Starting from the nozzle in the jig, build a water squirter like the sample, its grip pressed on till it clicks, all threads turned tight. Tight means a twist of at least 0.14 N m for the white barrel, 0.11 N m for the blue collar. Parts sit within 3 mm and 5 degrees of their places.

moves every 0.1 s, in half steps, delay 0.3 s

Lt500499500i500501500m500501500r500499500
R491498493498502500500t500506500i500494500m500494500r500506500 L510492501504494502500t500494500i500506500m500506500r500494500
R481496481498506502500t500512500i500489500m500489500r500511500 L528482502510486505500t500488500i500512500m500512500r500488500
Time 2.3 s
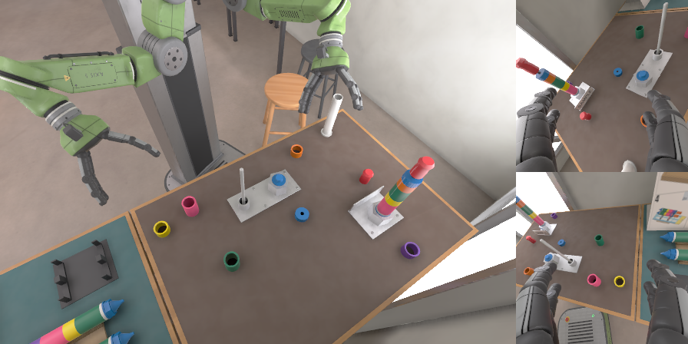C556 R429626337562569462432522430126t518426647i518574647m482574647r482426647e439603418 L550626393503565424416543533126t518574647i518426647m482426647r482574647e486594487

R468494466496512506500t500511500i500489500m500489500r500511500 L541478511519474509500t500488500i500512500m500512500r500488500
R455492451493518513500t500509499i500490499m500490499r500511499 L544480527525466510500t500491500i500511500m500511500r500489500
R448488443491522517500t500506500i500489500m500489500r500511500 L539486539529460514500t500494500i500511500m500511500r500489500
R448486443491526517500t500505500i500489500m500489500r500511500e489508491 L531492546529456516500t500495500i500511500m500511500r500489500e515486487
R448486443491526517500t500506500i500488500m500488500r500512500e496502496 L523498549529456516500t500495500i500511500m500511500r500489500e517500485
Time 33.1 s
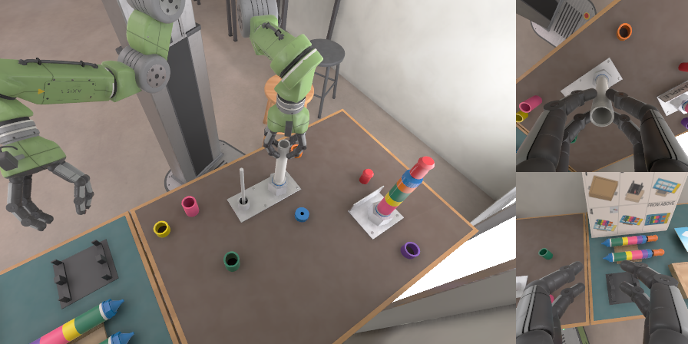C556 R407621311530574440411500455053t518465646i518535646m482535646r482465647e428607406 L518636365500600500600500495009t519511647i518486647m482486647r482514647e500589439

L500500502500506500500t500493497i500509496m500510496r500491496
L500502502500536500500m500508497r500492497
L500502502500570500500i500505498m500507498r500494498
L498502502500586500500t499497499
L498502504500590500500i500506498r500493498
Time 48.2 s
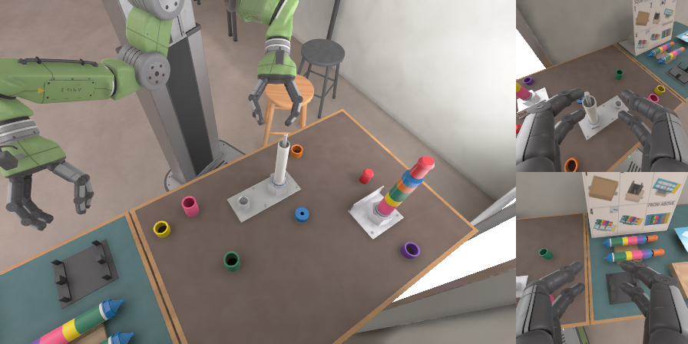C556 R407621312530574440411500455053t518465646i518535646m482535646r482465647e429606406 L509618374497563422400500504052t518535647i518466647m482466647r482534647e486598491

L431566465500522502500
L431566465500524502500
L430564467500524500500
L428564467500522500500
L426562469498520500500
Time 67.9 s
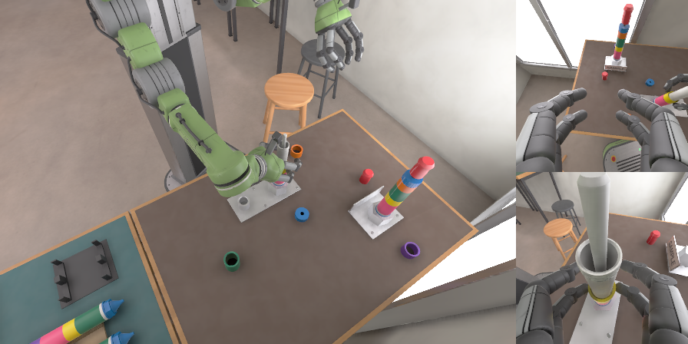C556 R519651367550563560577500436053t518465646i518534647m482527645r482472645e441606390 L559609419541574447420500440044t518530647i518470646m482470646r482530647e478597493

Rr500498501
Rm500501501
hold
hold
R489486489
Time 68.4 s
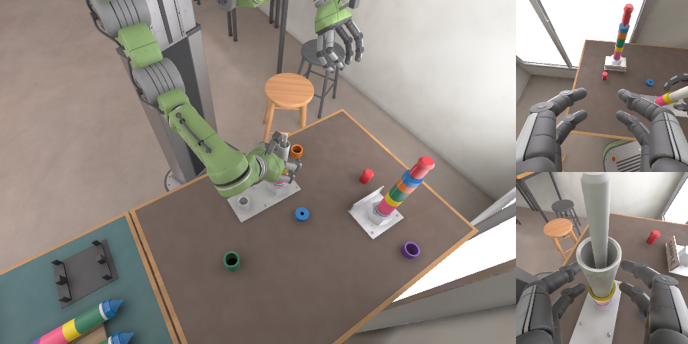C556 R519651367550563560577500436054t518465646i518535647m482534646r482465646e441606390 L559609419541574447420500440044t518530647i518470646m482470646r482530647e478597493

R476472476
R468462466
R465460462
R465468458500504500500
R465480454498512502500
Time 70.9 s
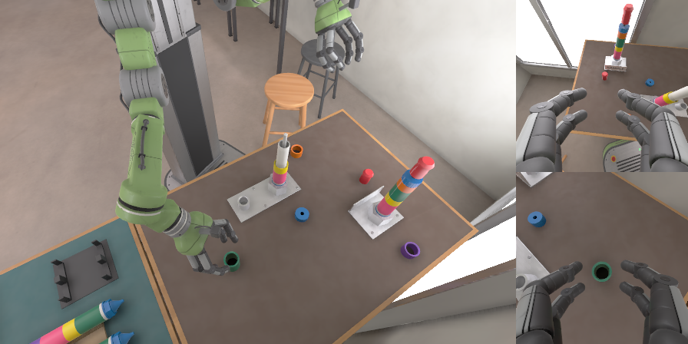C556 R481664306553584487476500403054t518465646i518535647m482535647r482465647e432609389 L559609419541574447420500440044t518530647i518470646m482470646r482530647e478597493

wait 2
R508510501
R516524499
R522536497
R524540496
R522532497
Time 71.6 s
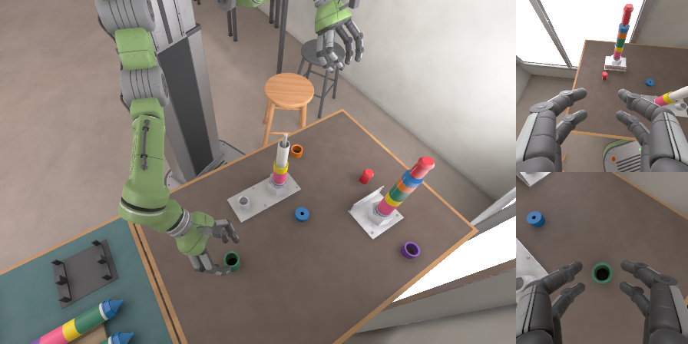C556 R483665306553584487476500403054t518465646i518535647m482535647r482465647e432609389 L559609419541574447420500440044t518530647i518470646m482470646r482530647e478597493

R514522497
R508512499
hold
hold
Rt500502500i500497500m500497500r500503500
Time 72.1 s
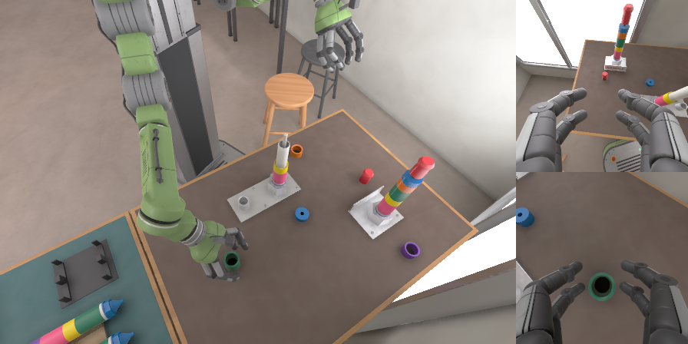C556 R488674304553584487476500403054t518465646i518535647m482535647r482465647e434609386 L559609419540574447420500440044t518530647i518470646m482470646r482530647e478597493

R498498502t500508500i500492500m500492500r500508500
Rt500501500i500498500m500497500r500502500
Rt500507499i500489498m500489498r500511498
Rt500503500i500497500m500496500r500504500
Rt500504500i500495500m500495500r500505500
Rt500504501i500498501m500501501r500498501
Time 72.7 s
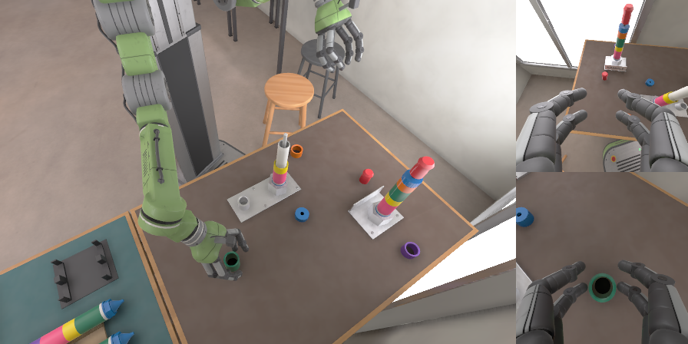C556 R488674304553584487476500403045t518469646i518531647m482530647r482470647e434610386 L559609419541574447420500440044t518530647i518470646m482470646r482530647e478597493

Rt500504499i500494498m500493498r500507498
Rt500510497i500485495m500484495r500517495
Rt500513495i500479492m500477492r500524492
Rt500509497i500486496m500480494r500520494
Rt500494503i500511505m500499501r500501501
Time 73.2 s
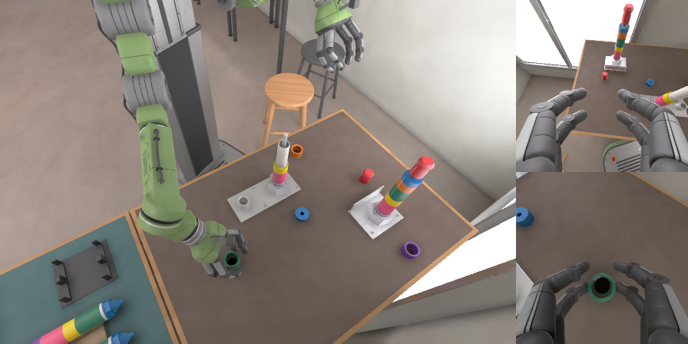C556 R488674304553584487476500403031t518476646i518523646m482526646r482473646e434610386 L559609419541574447420500440044t518530647i518470646m482470646r482530647e478597493

Rt500490504i500517506
Ri500515505
hold
R500496502r500503499
R500480502m500497499
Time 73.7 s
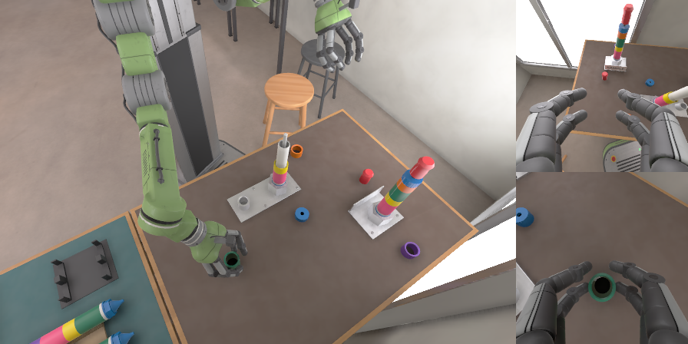C556 R488674304553584487476500403027t518477646i518521646m482526647r482473647e434610386 L559609419541574447420500440044t518530647i518470646m482470646r482530647e478597493

R504460504r500504499
R525440510m500496499
R547426519m500496499r500504499
R564420526r500505499
R570420529m500495499
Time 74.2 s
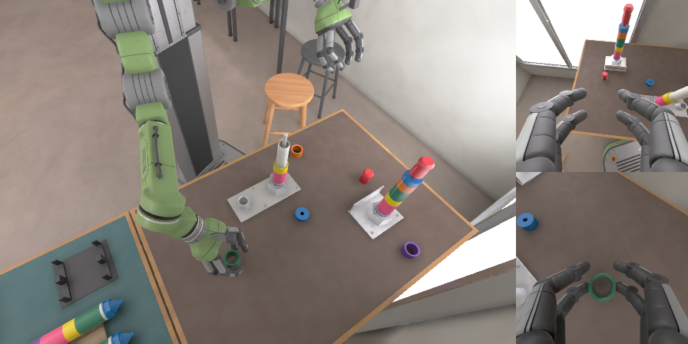C556 R489668305553584487476500403032t518476646i518524647m482526647r482474647e434609386 L559609419541574447420501440044t518530647i518470646m482470646r482530647e478597493

R570420533500496500500
R569418537500494500500r500505499
R563416542502492500500m500494499r500506499
R557416548502490498500
R552416553500490498500
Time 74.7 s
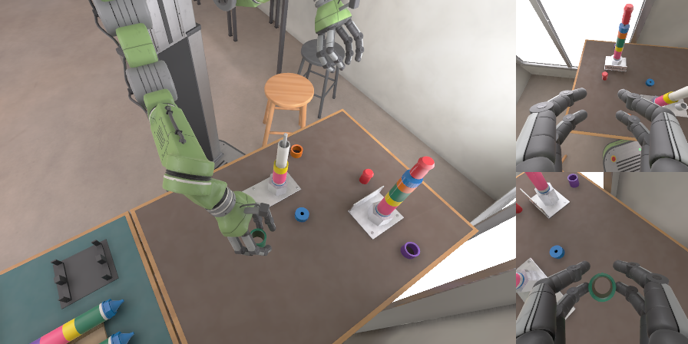C556 R506648312553584487477499403032t518476646i518524647m482526647r482474647e438605388 L559609419541574447420500440044t518530647i518470646m482470646r482530647e478597493

R546416559500490500500m500493498
R539418566502490500500r500507498
R531420574502490500500
R522426583500492500500
R512434589m500493498
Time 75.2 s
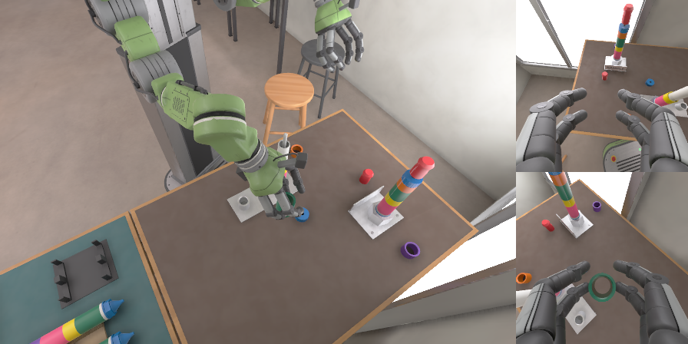C556 R521626325553584491485499401032t518476646i518524647m482526647r482474647e442600388 L559609419541574447420500440044t518530647i518470646m482470646r482530647e478597493

R501444596r500508498
R489456601502498500500m500492498
R481476600
R476496590
R480518561
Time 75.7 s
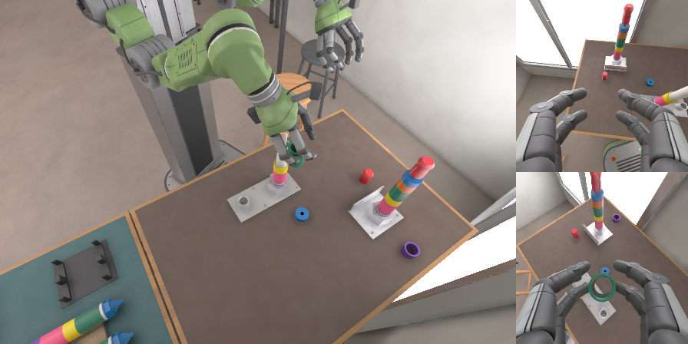C556 R525608348554584493489499401032t518476646i518524647m482526647r482474647e441595395 L559609419540574447420500440044t518530647i518470646m482470646r482530647e478597493

R488536533r500509498
R495546512m500491498
R498544502
R498528500
Rr500510497
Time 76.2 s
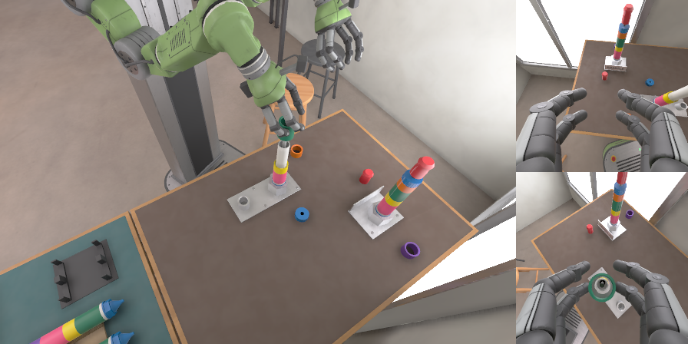C556 R521611365554584494490500401032t518476646i518524647m482526647r482474647e431596405 L559609419541574447420500440044t518530647i518470646m482470646r482530647e478597493

hold
Rm500490498
hold
hold
R498500500
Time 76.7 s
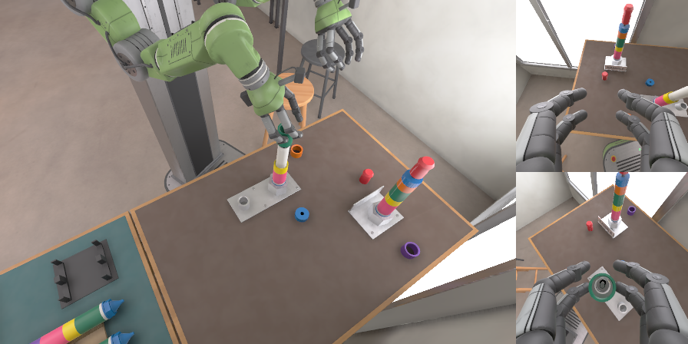C556 R521616365554584494490500401032t518476646i518524647m482526647r482475647e429598406 L559609419540574447420500440044t518530647i518470646m482470646r482530647e478597493

hold
R498500500m500489497r500510497
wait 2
Rm500488497
R500504500r500511498
R502514502
R500522502
R500526502m500488497
R498538500r500512497
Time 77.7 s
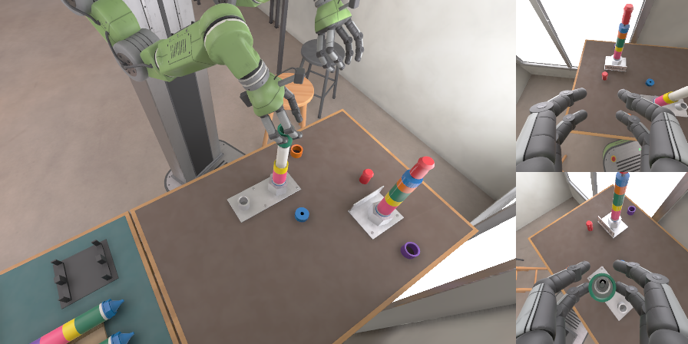C556 R521617365554584494490500401032t518476646i518524647m482526647r482475647e429598406 L559609419541574447420500440044t518530647i518470646m482470646r482530647e478597493

R498556500
R498570500
R498572502r500512496
R498558502
R498540502r500513496
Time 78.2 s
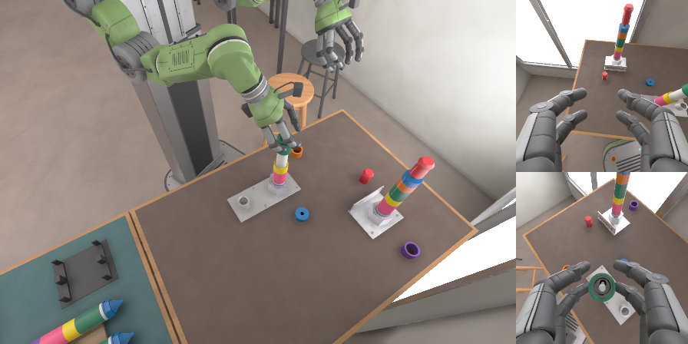C556 R521626365554584495490500400032t518476646i518524647m482525647r482474647e427601407 L559609419540574447420500440044t518530647i518470646m482470646r482530647e478597493

R498522500t500494500i500506500m500493497r500507497
Rt500489500i500511500m500500498r500500498
Rm500501498r500499498
Rm500503499r500497499
Rm500504499r500496499
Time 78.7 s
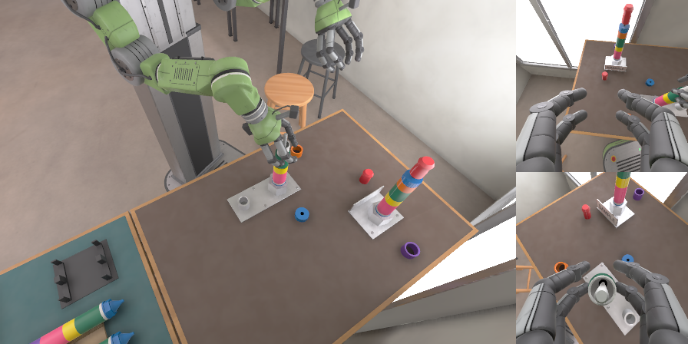C556 R521640365554584495490500400034t518475646i518525647m482525647r482475647e424604409 L559609419541574447420500440044t518530647i518470646m482470646r482530647e478597493

Rm500505500r500495500
Rm500506501r500494501
Rm500505502r500495502
hold
hold
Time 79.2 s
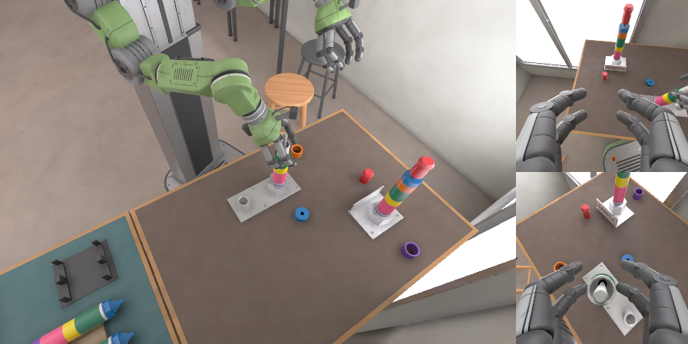C556 R521640365554584494490500400054t518465646i518535647m482530645r482470645e424604409 L559609419541574447420500440044t518530647i518470646m482470646r482530647e478597493

R488482503
R474462504
R464446504
R458438507
R457428515
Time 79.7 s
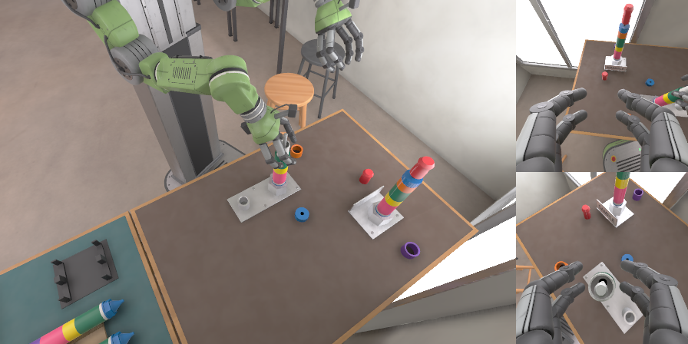C556 R519638365554584494490500401054t518465646i518535647m482535647r482465647e424604410 L559609419540574447420500440044t518530647i518470646m482470646r482530647e478597493

R462424527
R483438549500498500500e480484505
R509464572500496500500e481492493
R536500580500488500500e491502483
R553532575502480500500e510512477 Le500498500
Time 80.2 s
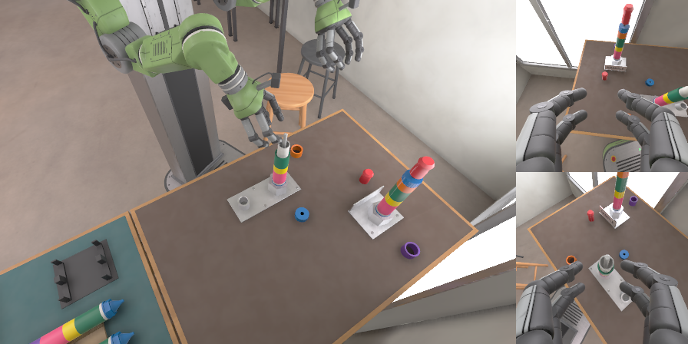C556 R509620369554584494490500401054t518465646i518535647m482535647r482465647e418598414 L559609419541574447420500440044t518530647i518470646m482470646r482530647e478597493

R560560562502474500500
R557578548502470500500
R547592537502468500500
R536600528500468498500
R526604522500470498500
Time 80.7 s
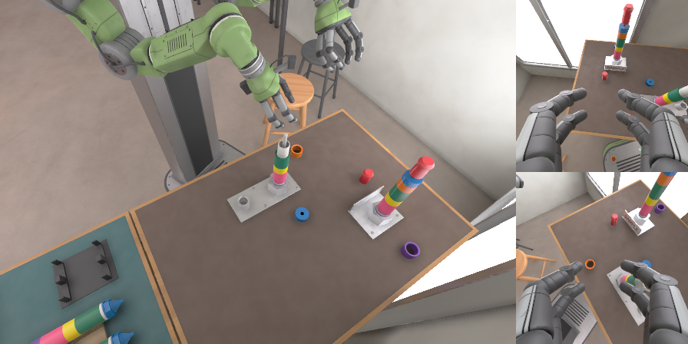C556 R521626388554584503505500400054t518465646i518535647m482535647r482465647e418600410 L559609419541574447420500440044t518530647i518470646m482470646r482530647e478597493

R517606521500474498500
R513608519502482498500
R509602519500490498500
R509582515500496500500
R509556511
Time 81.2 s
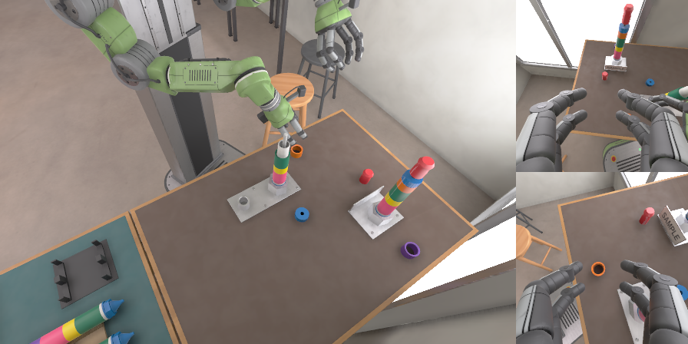C556 R529653396551584517531500405054t518465646i518535647m482535647r482465647e423606408 L559609419541574447420500440044t518530647i518470646m482470646r482530647e478597493

R506528506
hold
hold
R498500500
R500502502e500490500 Le496488502
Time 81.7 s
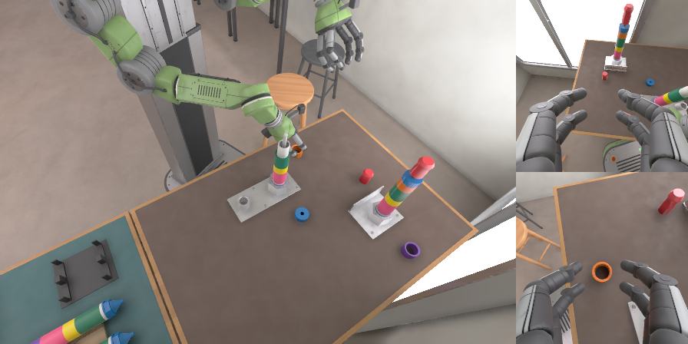C556 R532669399551584518534500406054t518465646i518535647m482535647r482465647e425610407 L559609419540574447420500440044t518530647i518470646m482470646r482530647e478597493

R506514504
R514526505
R521538509
R525540508
R521534509
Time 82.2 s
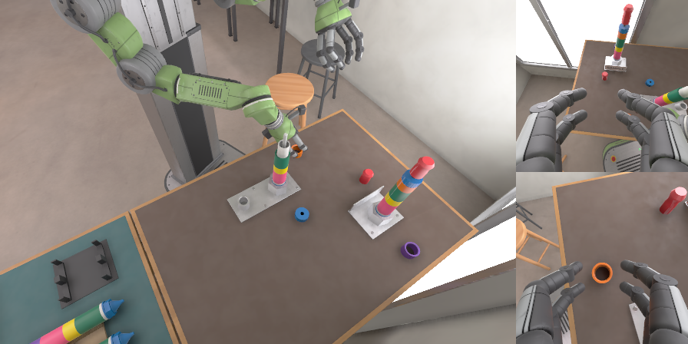C556 R533671399551584518534500406054t518465646i518535647m482535647r482465647e426609407 L559609419540574447420500440044t518530647i518470646m482470646r482530647e477595493

R513524507
R504510504
R500502500
hold
Rt500505500i500494500m500494500r500506500
